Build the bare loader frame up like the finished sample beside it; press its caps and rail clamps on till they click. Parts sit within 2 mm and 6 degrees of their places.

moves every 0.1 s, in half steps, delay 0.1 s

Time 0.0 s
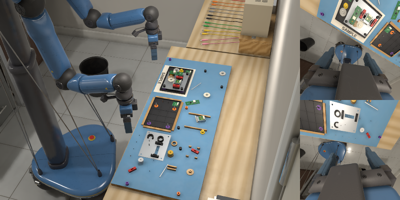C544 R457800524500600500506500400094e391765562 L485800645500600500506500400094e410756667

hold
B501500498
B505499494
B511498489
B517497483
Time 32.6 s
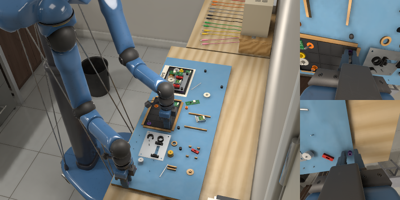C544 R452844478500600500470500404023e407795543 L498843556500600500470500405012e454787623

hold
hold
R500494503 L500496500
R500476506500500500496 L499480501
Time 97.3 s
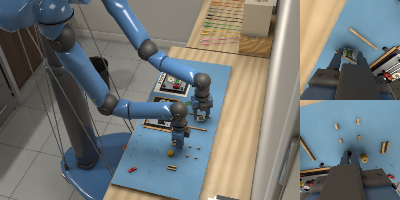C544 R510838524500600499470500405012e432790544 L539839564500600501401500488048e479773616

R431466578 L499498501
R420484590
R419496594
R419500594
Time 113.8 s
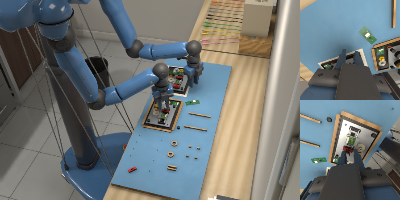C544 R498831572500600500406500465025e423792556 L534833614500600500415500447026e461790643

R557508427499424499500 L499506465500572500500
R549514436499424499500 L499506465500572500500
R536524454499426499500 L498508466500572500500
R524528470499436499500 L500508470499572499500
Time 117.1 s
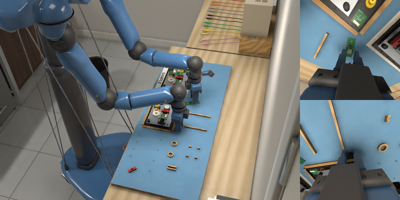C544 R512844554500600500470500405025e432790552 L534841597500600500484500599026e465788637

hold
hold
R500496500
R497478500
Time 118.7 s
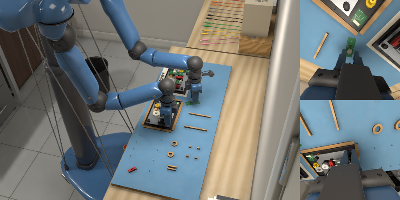C544 R500837556500600500470500405012e421793553 L534841597500600500484500599026e465788637

hold
L500502500
R499500501 L499504499499500499500
R497500503 L500508497
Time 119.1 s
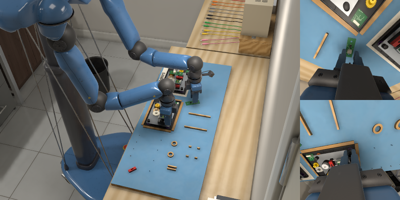C544 R499837556500600500470500405012e421793553 L534841597500600500484500599026e464788637

R497502503 L500508497
R499504499 L500508500
R499508499 L500508500
R500510500 L500508500
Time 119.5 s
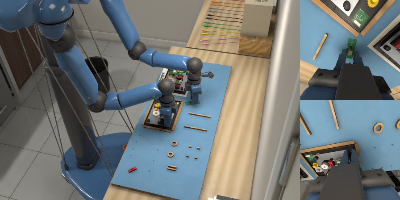C544 R499838556500600500470500405012e420793553 L534843597500600500484500599026e464788637

R501510501 L500508500
R500508500 L499508501
R500504500
L500500500
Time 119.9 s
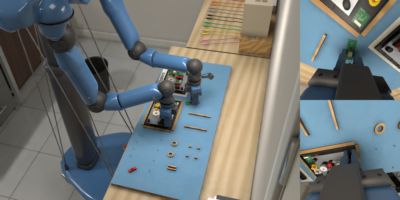C544 R499840556500600500470500405012e420793553 L534845597500600500484500599026e464788637

hold
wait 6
R499500501500498500510
R499500501500498500506
hold
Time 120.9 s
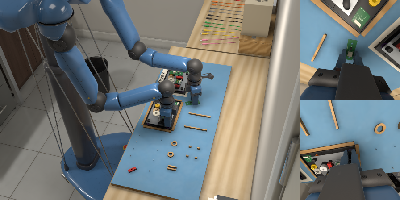C544 R499840556500600500471500404012e420793553 L534845597500600500484500599026e464788637

L500500500
hold
hold
R500496500
R501490499
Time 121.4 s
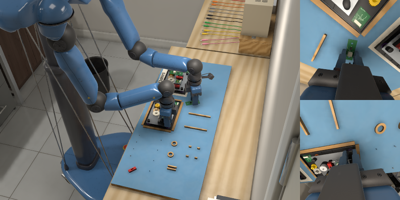C544 R499840557500600500471500404018e420793553 L534845597500600500484500599026e464788637

R501486499
R500486500
R499490501
R500494500
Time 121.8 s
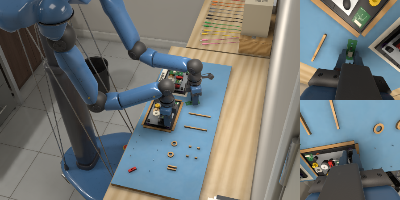C544 R499838556500600500471500404018e420793553 L534845597500600500484500599026e464788637

hold
hold
R497500500500500500482
hold
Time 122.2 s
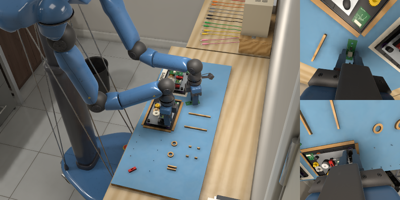C544 R499837556500600500471500404018e420793553 L534845597500600500484500599026e464788637

R500500500
hold
hold
hold
R500502500
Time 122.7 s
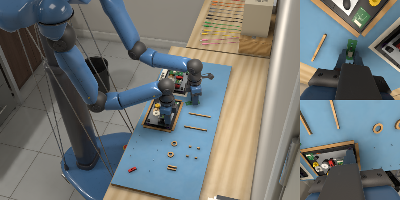C544 R499837556500600500471500404000e421793553 L534845597500600500484500599026e464788637

R499506501
R499510501
R500512500
R500514500
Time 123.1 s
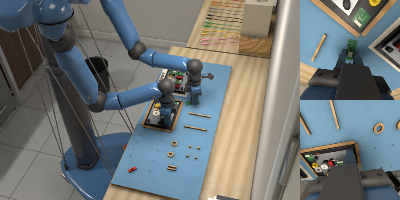C544 R499838557500600500471500404000e420793553 L534845597501600500484500599026e464788637

R500518500
R500522500
R500526500501500501500
R500528500
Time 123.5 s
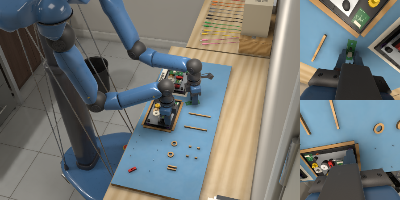C544 R499839557501600500471500404000e421793553 L533844597501600500484500599026e464788637

hold
hold
hold
R499514499
R499502499 L504502498499500501483
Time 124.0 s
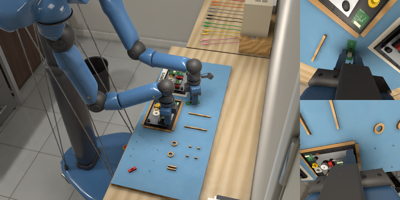C544 R499839557500600500471500404000e421793553 L533845597501600500484500599026e464788637

R500500500 L504500498
hold
hold
hold
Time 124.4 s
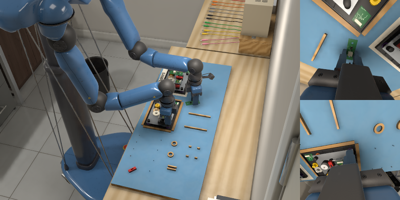C544 R499838556500600500471500404000e421793553 L534845597500600499484501599013e465788637

hold
R499498499500502500540 L500498500
R492486491500510500540 L500488500500492500496
R483474477500518500540 L497476500500478500504
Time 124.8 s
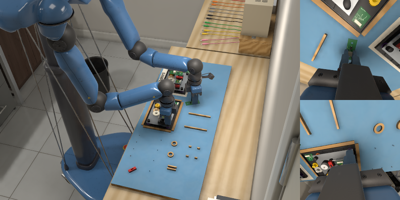C544 R499838556500600500470500405000e420793553 L534845597500600499484501599013e465788637

R463476448500522500540 L494466500500460500500
R443486420500524500538 L491460498501444501500
R434494403500528500500 L486458495501432501500
R430500398500530500500 L480462493500428500500
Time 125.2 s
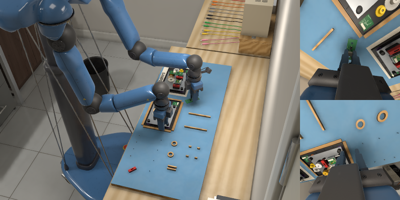C544 R490834543500600501453501412046e411795551 L533836596500600499450501587013e464788637

R427502395499532501500 L474470493500428500500
R426500397499532501500 L467474492500428500500
R428500398499532501500 L460480491500426500500
R429502396499532501500 L454486488501426501500
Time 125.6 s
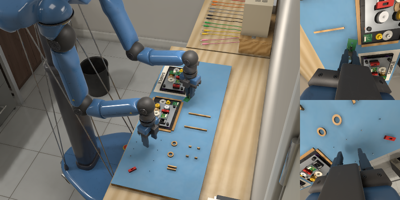C544 R474834520500600501433501426048e402795551 L526830595501600500412501547013e460790637

R432506399497530500500 L448492486501426501500
R437512409497528500500 L445494483500426500500
R452524433499526501500 L442498483499428501500
R472530459499522501500 L441500485499428501500
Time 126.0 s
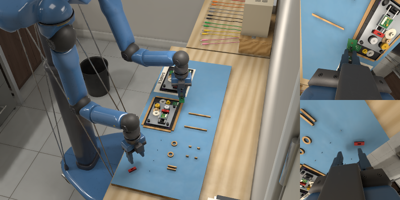C544 R459836499501600501418501443048e402795551 L514828591501600500400501492013e453792639

R488524481499514501500 L432502483500426500500
R497512495 L427502480500426500500
R500506500 L431504481499426501500
R500506500 L441508485499426501500
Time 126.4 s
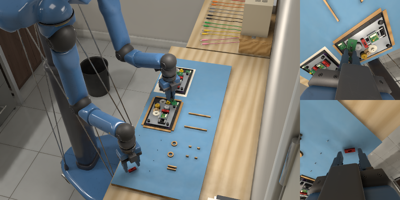C544 R457840496500600501413501450048e402795551 L501828588501600501416501446013e447793641

L457512488499430501500
L473512492499436501500
L486510495500450500500
L494508498500464500500
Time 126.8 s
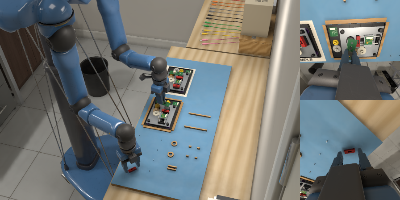C544 R457841496500600501413501450048e402795551 L491830585500600500455500411013e442794644

L497508500500482500500
L500508500500494500500
L500506500
L500504500
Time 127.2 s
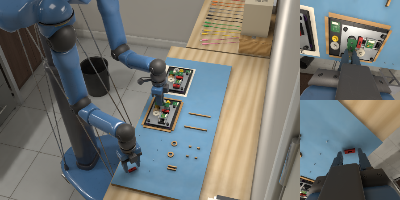C544 R457841496500600501413501450048e402795551 L490832585500600501470501404013e442794645

hold
hold
hold
R500502500 L499500501
R501506501499502501500 L497502503499502501500
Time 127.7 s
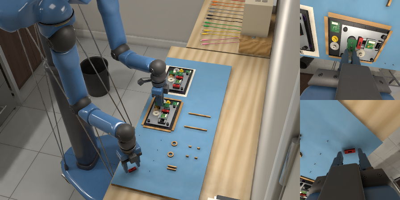C544 R457841496500600501413501450048e402795551 L490833585500600501470501404013e442794645

R501508501 L496502502
R500510503 L497504500
R499510501 L499506501
R500508500 L499506501
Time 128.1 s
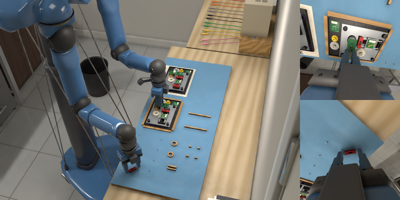C544 R457843496500600500413500451048e401795552 L490834585499600500470500405013e441794645

R500506500 L500508500
R500506500 L500508500
R500506500 L500506500
hold
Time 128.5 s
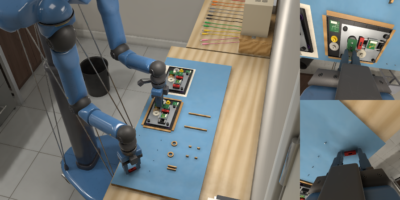C544 R457844496500600500413500451048e401795552 L490835585499600500470500405013e441794646

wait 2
R500500500500500500460 L500500500500500500510
R500500500500500500460 L500500500500500500506
R500500500500500500460
hold
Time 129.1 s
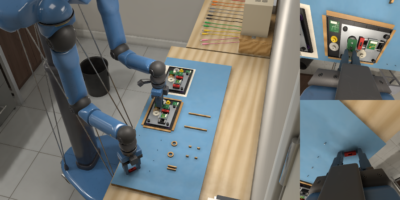C544 R457845496500600500413500451048e401795552 L490836585500600500470500405013e441794646

R500500500500500500464
hold
hold
hold
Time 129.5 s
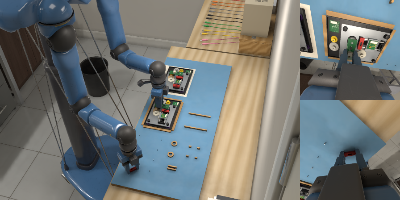C544 R457845496500600500413500451035e401795552 L490836585500600500470500405019e441794646

R501486501500502500500 L500488503
R502464504500508500500 L503468508
R510446522500520500500 L511458536499500499540
R527434554500532500500 L521464578497500497540
